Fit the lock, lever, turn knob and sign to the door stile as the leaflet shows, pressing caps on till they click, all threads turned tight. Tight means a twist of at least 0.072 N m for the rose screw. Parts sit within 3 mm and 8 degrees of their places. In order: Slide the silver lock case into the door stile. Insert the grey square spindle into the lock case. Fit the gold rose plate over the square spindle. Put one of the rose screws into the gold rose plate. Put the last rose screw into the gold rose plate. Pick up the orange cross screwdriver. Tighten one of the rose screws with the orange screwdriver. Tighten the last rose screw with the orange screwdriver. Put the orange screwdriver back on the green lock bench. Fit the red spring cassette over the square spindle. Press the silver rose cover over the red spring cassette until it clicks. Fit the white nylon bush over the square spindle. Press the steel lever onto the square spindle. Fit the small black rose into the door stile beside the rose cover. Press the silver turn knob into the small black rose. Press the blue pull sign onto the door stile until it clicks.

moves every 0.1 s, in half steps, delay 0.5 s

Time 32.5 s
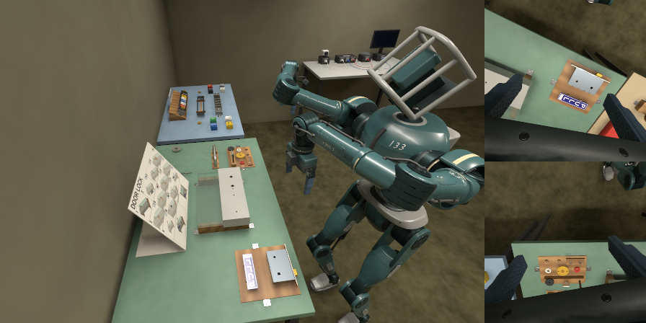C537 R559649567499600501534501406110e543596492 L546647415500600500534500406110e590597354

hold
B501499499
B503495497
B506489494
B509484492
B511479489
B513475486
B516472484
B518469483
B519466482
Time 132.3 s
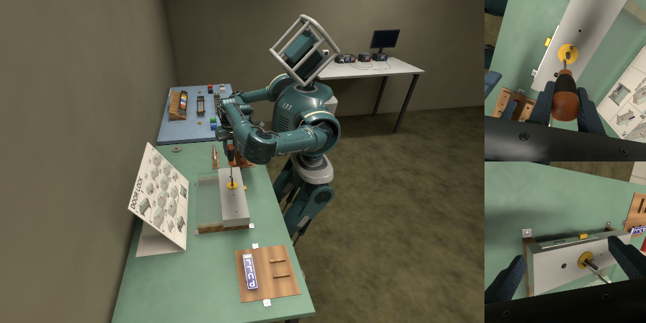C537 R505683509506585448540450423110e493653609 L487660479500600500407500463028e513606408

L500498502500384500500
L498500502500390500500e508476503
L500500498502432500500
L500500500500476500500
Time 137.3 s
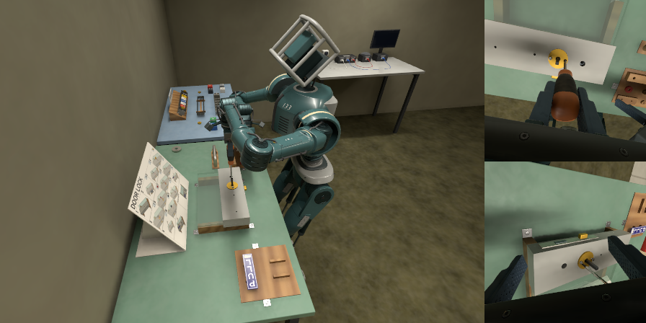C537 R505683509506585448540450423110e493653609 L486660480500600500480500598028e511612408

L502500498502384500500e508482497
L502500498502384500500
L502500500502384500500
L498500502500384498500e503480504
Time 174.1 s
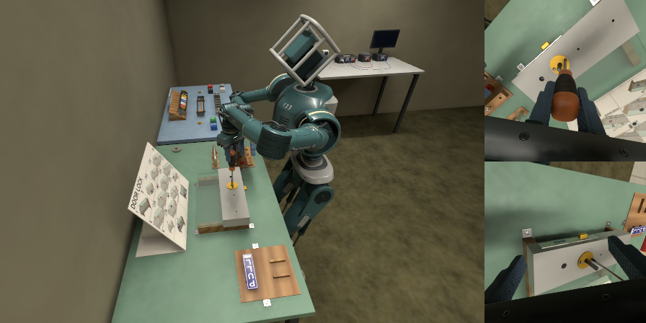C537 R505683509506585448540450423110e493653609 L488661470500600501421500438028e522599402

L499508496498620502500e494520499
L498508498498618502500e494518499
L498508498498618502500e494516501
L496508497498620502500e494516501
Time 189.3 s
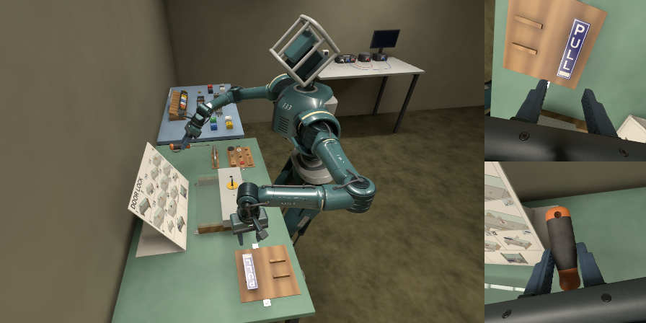C537 R418684529443577471468512594031e490646609 L505687382502600503402503481047e579627380

R454580482504508499500 L500522502
R472574480
R486560484500500500500
R493542489
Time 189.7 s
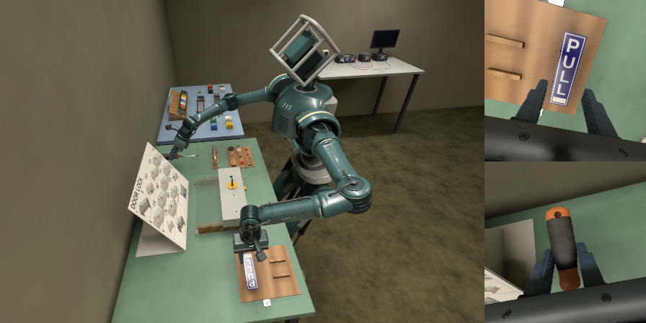C537 R404698529444581484482507598031e484650593 L505704378500600500401500487047e578627380

R499526494
R501514496
hold
hold
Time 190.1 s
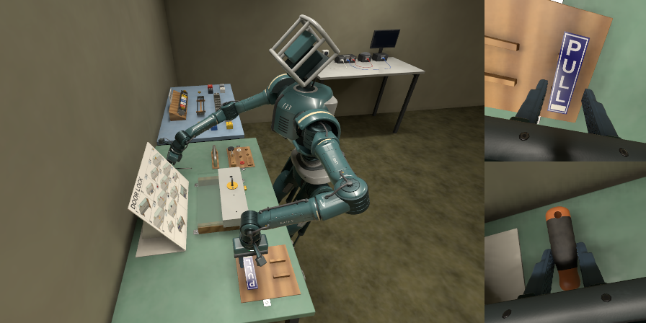C537 R393716525444583490489505599031e483655575 L505710378500600500401500487047e576628380

hold
R500500498500500500521
hold
R500500500
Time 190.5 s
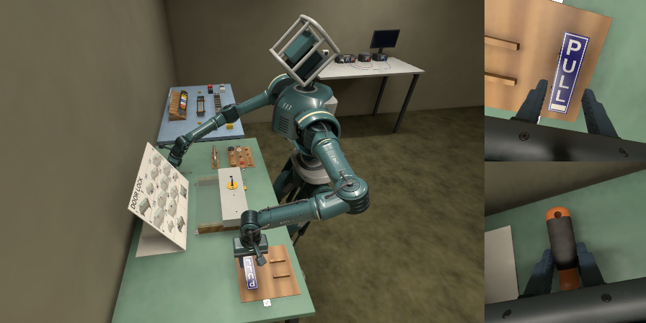C537 R392721524444582490489505599031e483657569 L505710378500600500401500487047e576628380

hold
hold
hold
hold
hold
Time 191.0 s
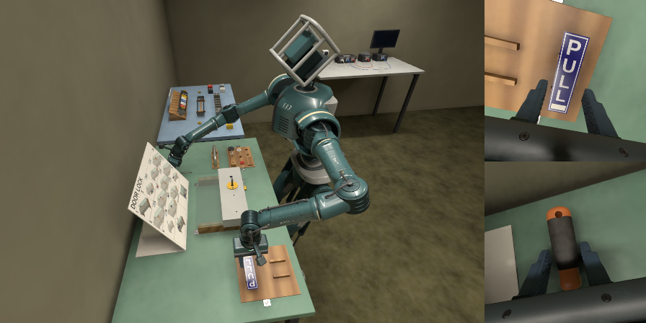C537 R392721524444582489488505599045e483657569 L505710378500600500401500487047e576628380

R511480506
R525458511
R540438521500500498500
R555430523501500496486
R571434525503500492500
R583446525504498486500
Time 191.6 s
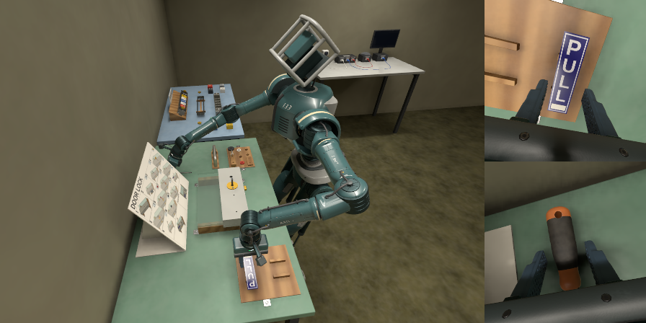C537 R393721524445583489488505599052e484657569 L505710378500600500401500487047e576628380

R588452524502498484500
R590454524502500482500
R592460524504500482500
R596468523504498482500
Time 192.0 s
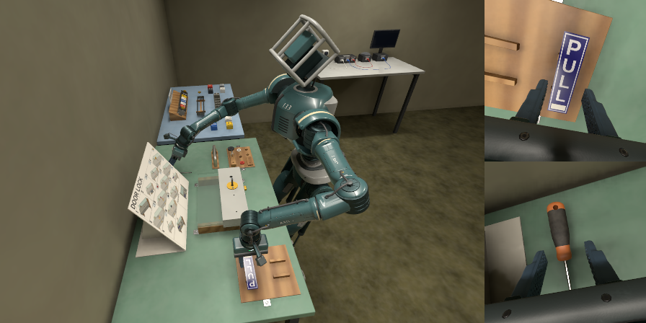C537 R403708528446584490489505599047e484654585 L505710378500600500401500487047e576628380

R598476523504498482500
R600482523505500480500
R602490521505500480500e517490537
R604498520505500480500e516492530
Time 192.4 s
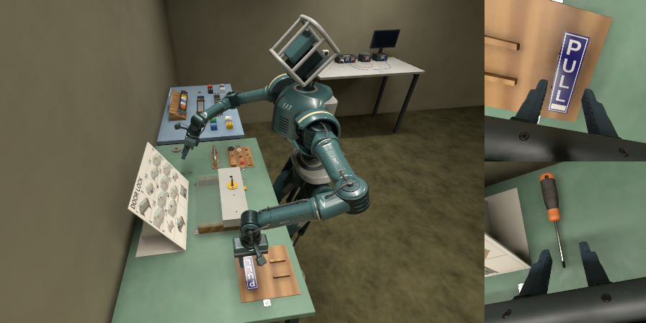C537 R422697533456589491488504599038e486650599 L505710378500600500401500487047e576628380

R604504520505500480500e518498529
R604508520503498480500
R604508520503498480500
R604508520505500480500
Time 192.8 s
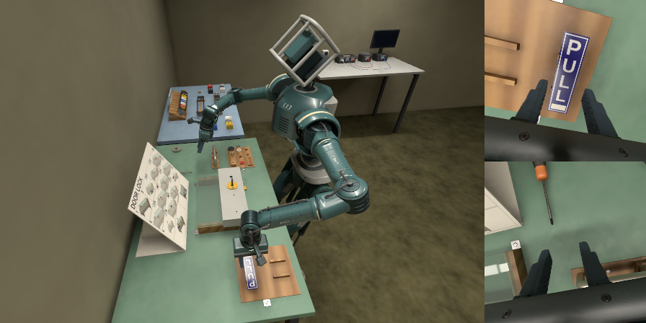C537 R444692538467594494488502599038e490648608 L505710378500600500401500487047e576628380

R604508520505500480500
R605512518505498480500
R599528517503498480500
R583544515502500484500
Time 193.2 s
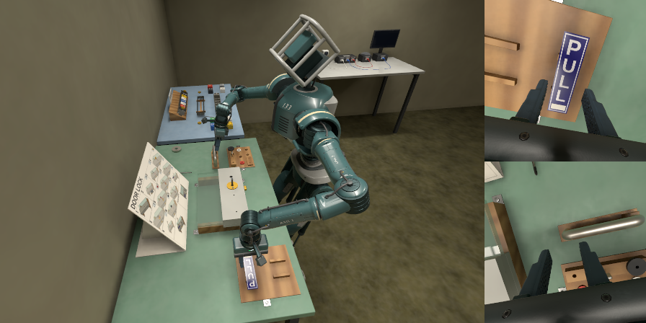C537 R467693542480598496487502599038e495647615 L505710378500600500401500487047e576628380

R551560509501500490500
R522568501501500494500e512522502
R506558499
R500540500
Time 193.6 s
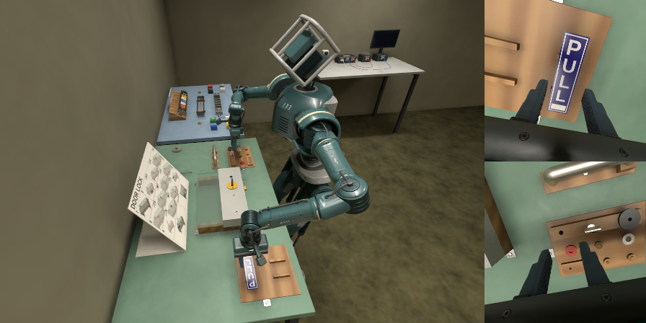C537 R489695546493600499487500599038e499648620 L505710378500600500401500487047e576628380

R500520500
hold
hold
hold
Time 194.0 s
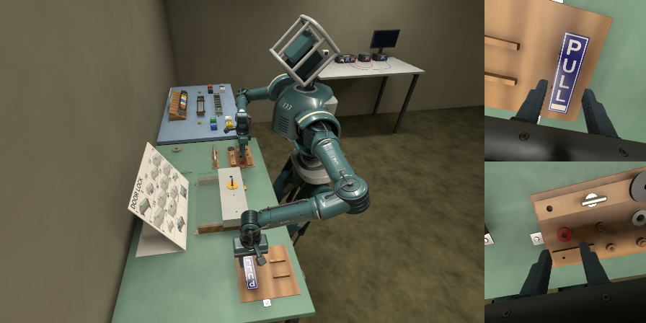C537 R499707548500600500487500599038e503654622 L505710379500600500401500487047e576628380

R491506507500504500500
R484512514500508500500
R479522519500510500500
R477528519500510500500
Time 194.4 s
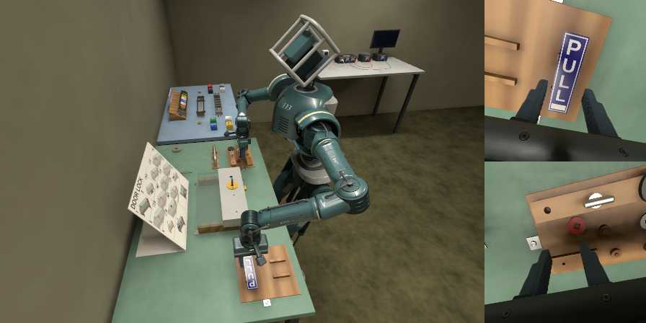C537 R499712548500600500487500599038e504655622 L505710378500600500401500487047e576628380

R484532514500508500500
R493532507
R498526502
R500518500
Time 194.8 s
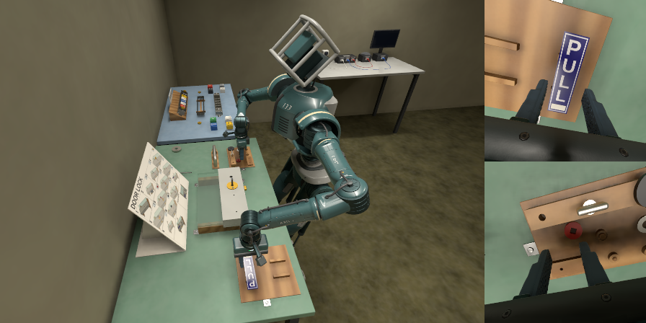C537 R497714550500600500491500600038e505655623 L505710378500600500401500487047e576628380

R500510500
hold
R500500498
R500500498500500500462
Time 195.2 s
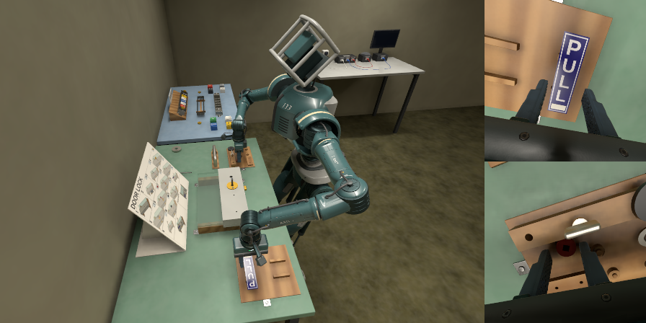C537 R494721552500600500495500600038e508656625 L505710378500600500401500487047e576628380

hold
hold
hold
hold
hold
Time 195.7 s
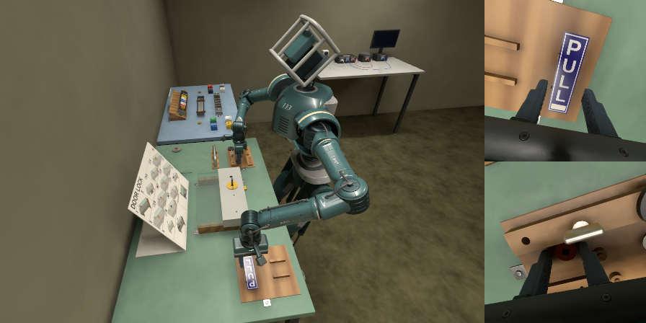C537 R494723552500600500495500600038e508657624 L505710378500600500401500487047e576628380

hold
hold
R500476502
R498452498500498500500
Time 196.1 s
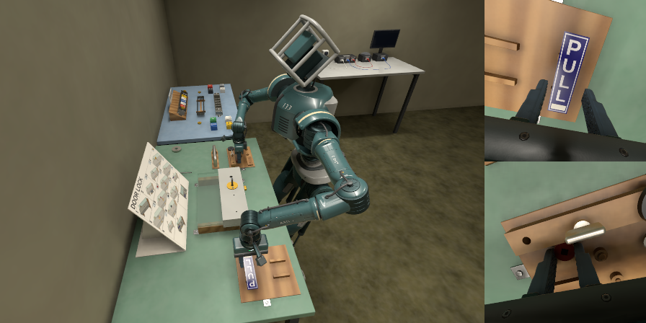C537 R494723552500600500495500600025e508657624 L505710378500600500401500487047e576628380

R497438475500480500500
R494436451500460500500
R492446434502448502500
R491460428502442502500
R492468424500438500500
R492472424500438500500
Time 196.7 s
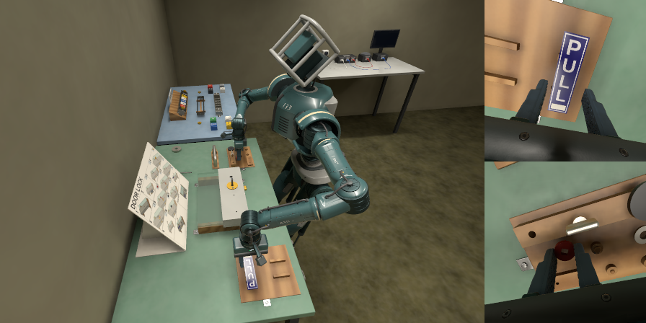C537 R494716551500600500493500600025e507655625 L505710379500600500401500487047e576628380

R490476424500438500500
R490476422500438500500
R492474422500438502500
R492474424500438502500
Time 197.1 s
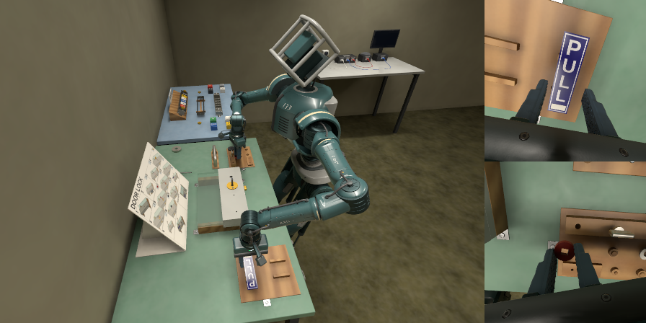C537 R492705537500600500454500589025e496654613 L505710378500600500401500487047e576628380

R492474424500438500500
R492474424500438500500
R492474424498438502500
R490476424498438502500
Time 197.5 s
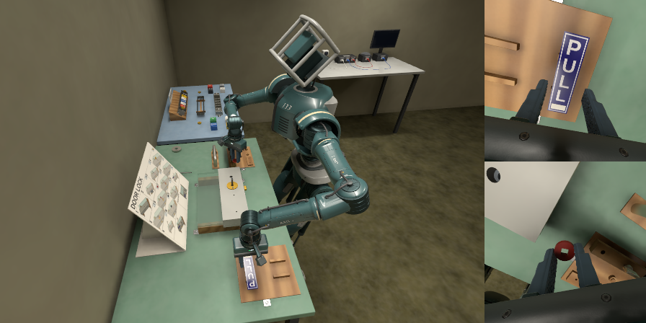C537 R489699520500600501418500558025e486652595 L505710378500600500401500487047e576628380

R490476424500438502500
R492476424500440502500
R493482430500444500500
R493490443500452500500
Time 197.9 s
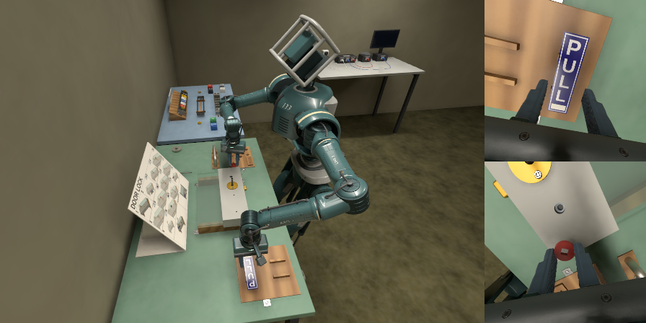C537 R488694505500600501402500520025e480648578 L505710378500600500401500487047e576628380

R495502463500468500500
R498514482498484500500
R499514492
R500506498
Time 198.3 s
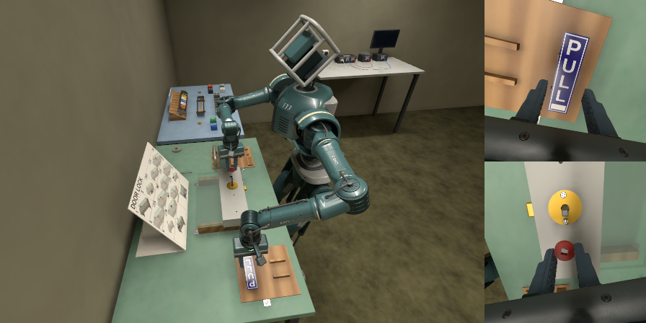C537 R485688486499600500405499469025e479642562 L505710378500600500401500487047e576628380

hold
hold
hold
R503500496
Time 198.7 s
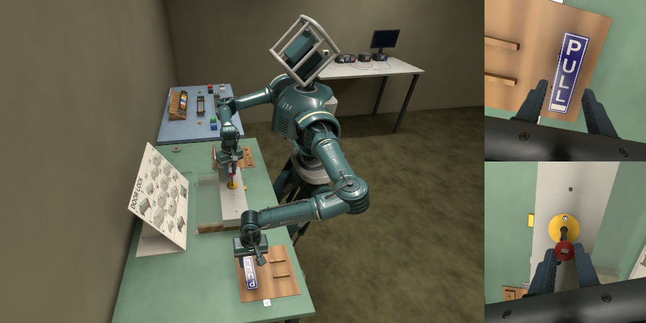C537 R484689479500600500414500450025e480640553 L505710378500600500401500487047e576628380

R505500493
R505500491500498500500
R505502493
R503506494
R500510498
R500510500
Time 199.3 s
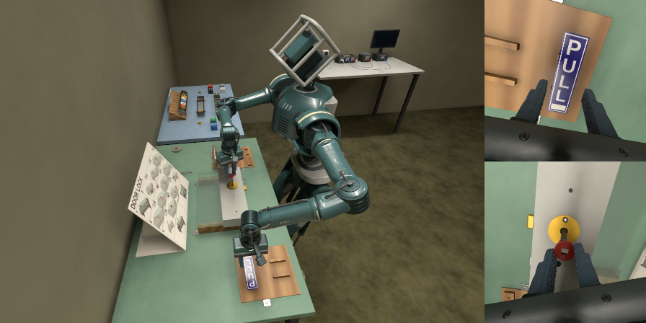C537 R484690479500600500413500450025e480640553 L505710378500600500401500487047e576628380

R500510500
R500510500
R500510500
R500510500
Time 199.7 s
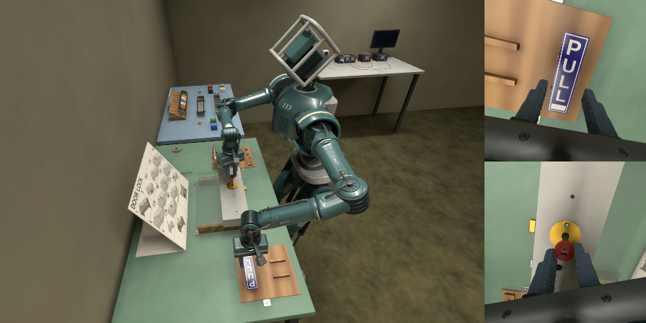C537 R485690477500600500414500449025e481641551 L505710378500600500401500487047e576628380

R500510500
R500510500
R500510500
R500510500
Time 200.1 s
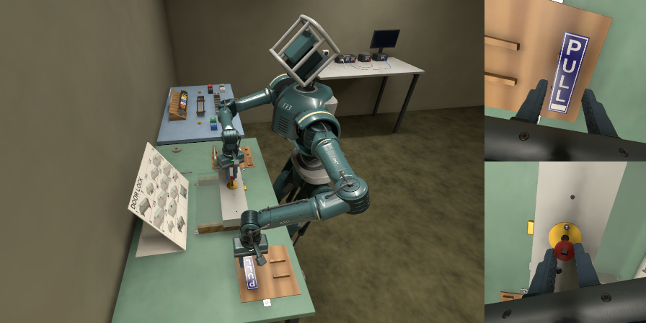C537 R485693477500600500414500449025e481642551 L505710378500600500401500487047e576628380

R500510500
R500510500
R500510500
R500510500
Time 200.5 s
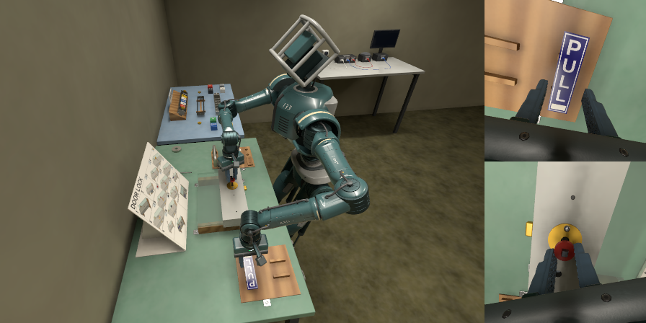C537 R485695477500600500414500449025e481643551 L505710378500600500401500487047e576628380

R500510500
R500512500
R500512500
R500510500
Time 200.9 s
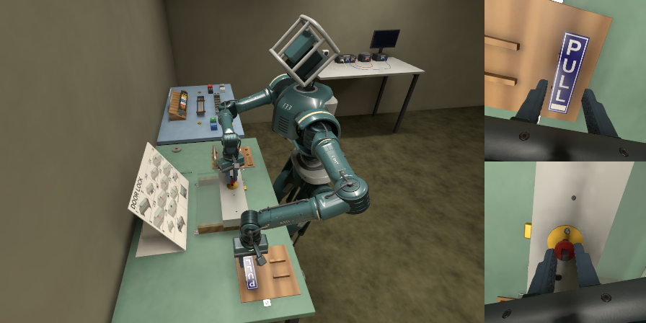C537 R485697477500600500414500449025e482644551 L505710378500600500401500487047e576628380

R500510498
R500510498
R500508500
R500500500
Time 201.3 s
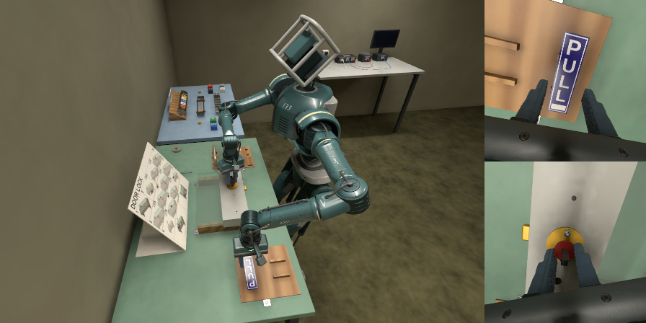C537 R485700477500600500414500449025e482645551 L505710378500600500401500487047e576628380

hold
hold
hold
hold
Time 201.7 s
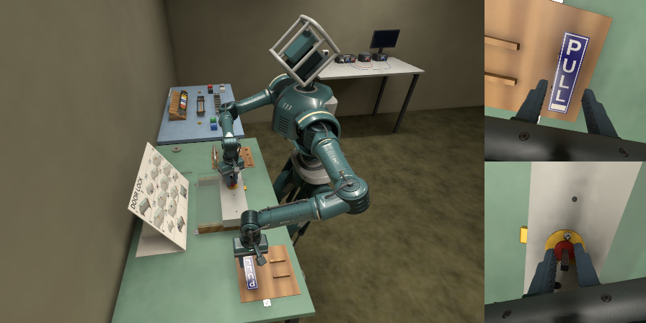C537 R485701477500600500414500449025e482646551 L505710378500600500401500487047e576628380

hold
R500500500500500500513
hold
hold
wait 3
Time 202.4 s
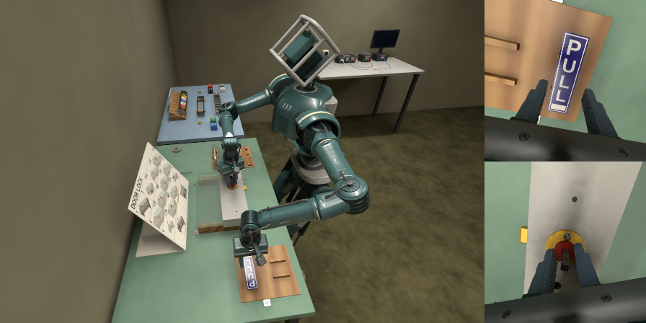C537 R485701477500600500414500449025e482646551 L505710378500600500401500487047e576628380

R500474502
R495452507
R474454533502492502500
R450468562503484504534
R435486578503480504500
R431502582503478504500
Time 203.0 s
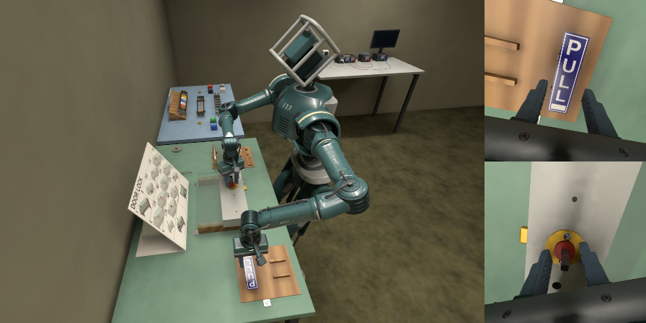C537 R485701477500600500414500449038e482646551 L505710378500600500401500487047e576628380

R431512582503478504500
R431514584503480506500
R431514584505480507500
R431512584505478507500
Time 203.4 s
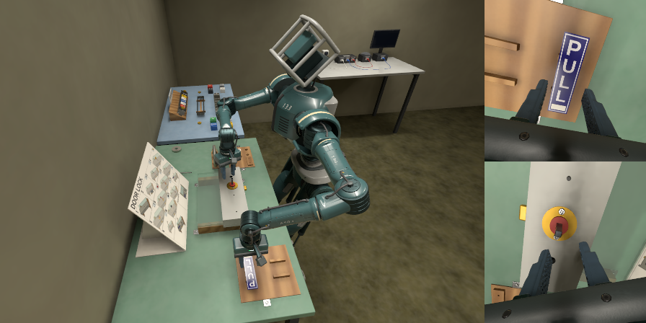C537 R480692484498600500417499444042e479640558 L505710378500600500401500487047e576628380

R431512582503478504500
R431512582503480504500
R431514582503480506500
R431514582503478506500
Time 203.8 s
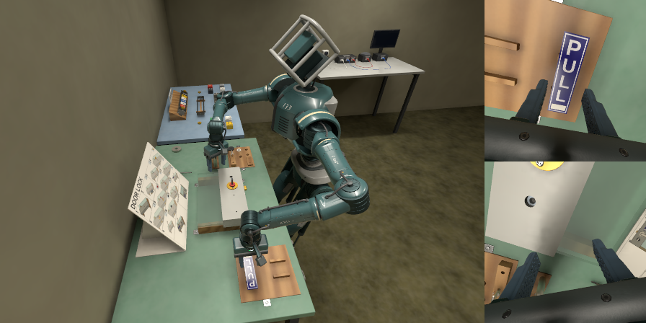C537 R467693500495600502426497433072e478639575 L505710378500600500401500487047e576628380

R431512582505478505500
R431512582505478505500
R429512583503478506500
R431514584503480506500
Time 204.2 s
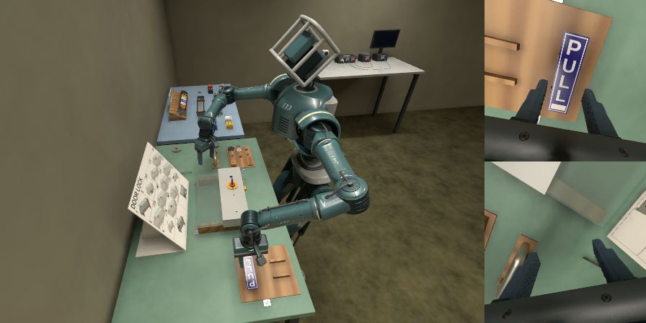C537 R452696519491600503438497422072e480637589 L505710378500600500401500487047e576628380

R433514582503480504500
R431512580503478504500
R429512579503478506500
R431512582505478507500
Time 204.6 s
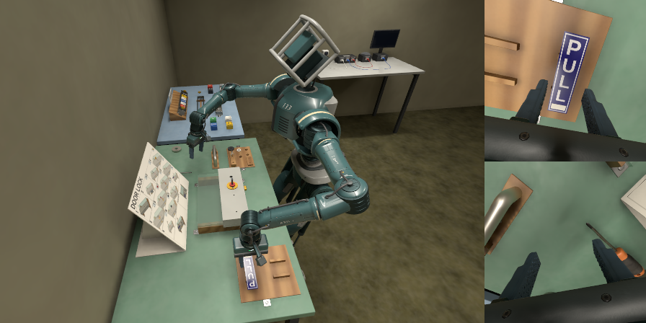C537 R435699539486599504453497412072e483637599 L505710378500600500401500487047e576628380

R431514582505478507500
R433516580503480506500
R441520569503482504500
R450524556501484504500
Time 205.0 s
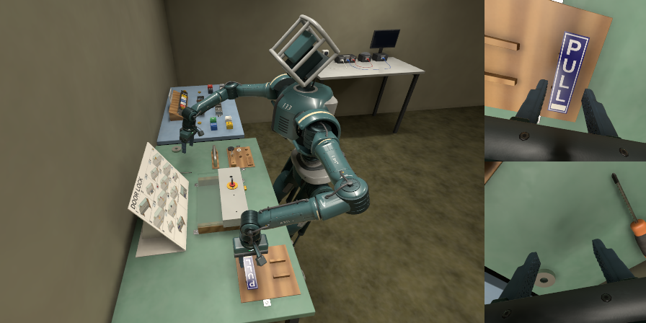C537 R420702558482598504468497405072e485637604 L505710378500600500401500487047e576628380

R470530532501490504500
R488532513502496502500
R498520500
hold
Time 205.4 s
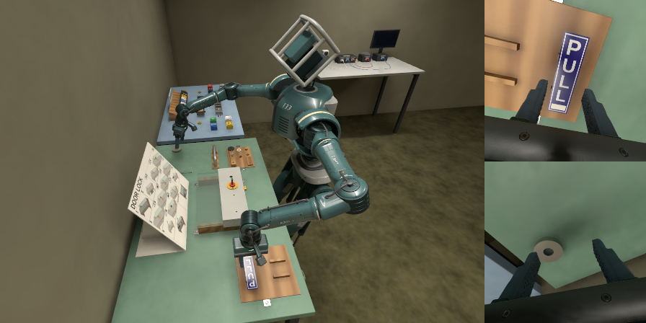C537 R407704574477597503482499402072e485639603 L505710378500600500401500487047e576628380

hold
hold
R497512506
R495526509500502502500
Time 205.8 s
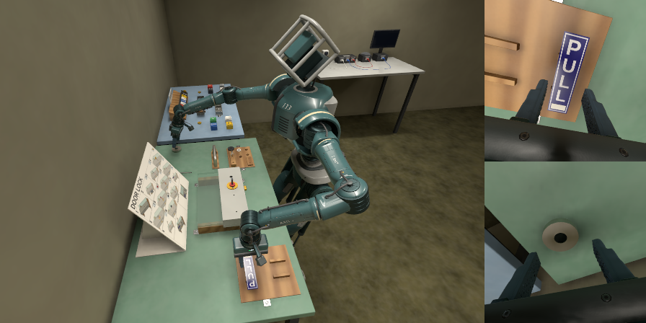C537 R398711584475597502492500400072e484642598 L505710378500600500401500487047e576628380

R497536508
R497538504
R500532502
R500522500
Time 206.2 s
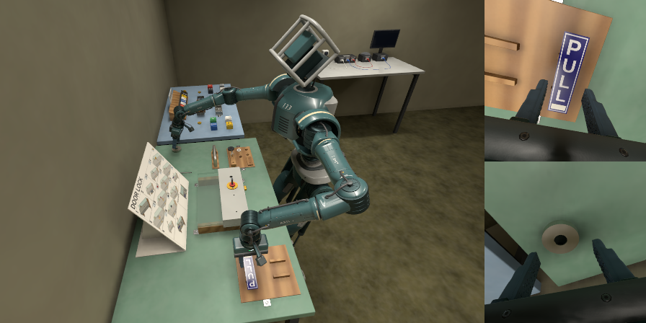C537 R398712584474597502491500400072e484643597 L505710378500600500401500487047e576628380

R500510500
hold
hold
hold
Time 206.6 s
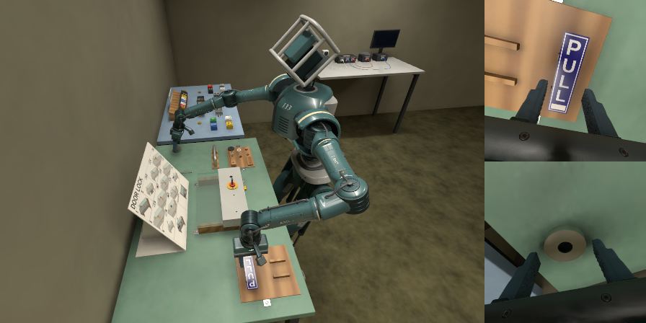C537 R397718586473596502491500400072e483646594 L505710378500600500401500487047e576628380

R500500502500500500460
R500500500500500500460
R500500500500500500460
R500500500500500500460
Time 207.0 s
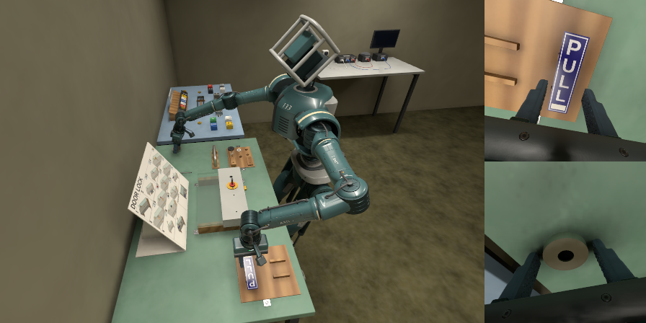C537 R397721586473596502491500400072e483648592 L505710378500600500401500487047e576628380

R500500500500500500490
R500500500500500500490
R500500500500500500490
hold
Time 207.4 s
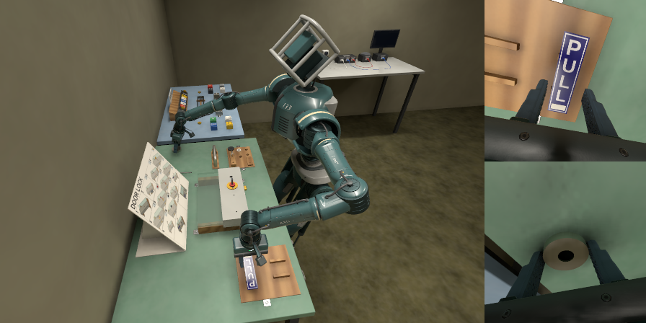C537 R397721586473596502491500400057e483648592 L505710378500600500401500487047e576628380

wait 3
R500474500
R503448496
R520434474
R541436447
R555450431
R563468421500500500500
R567478416
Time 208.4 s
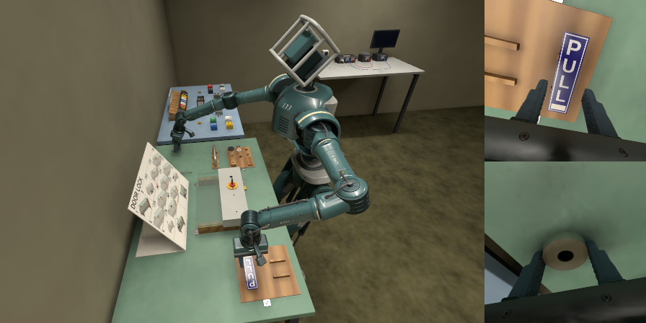C537 R397720586473596503491500400056e483647594 L505710378500600500401500487047e576628380

R568478414
R566480414
R566480414500502500500
R566480416
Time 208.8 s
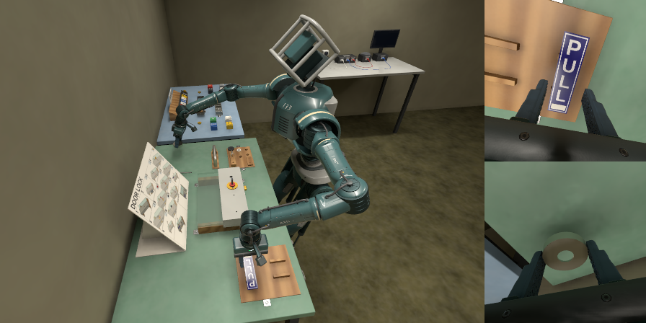C537 R405707576473596503491500400056e486639605 L505710378500600500401500487047e576628380

R566480416
R566480416
R566480416
R566480416
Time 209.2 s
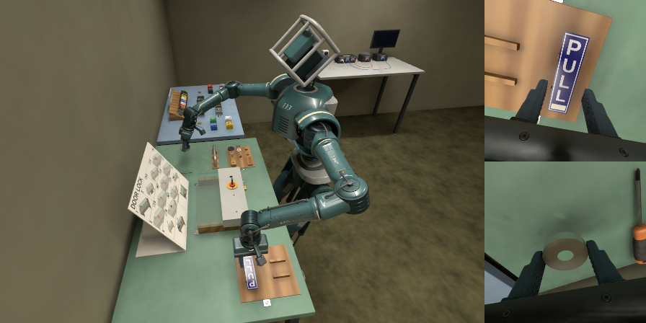C537 R419702557473596503490500400056e487637607 L505710378500600500401500487047e576628380

R566480416
R566480416
R566480416498500498500
R566480416
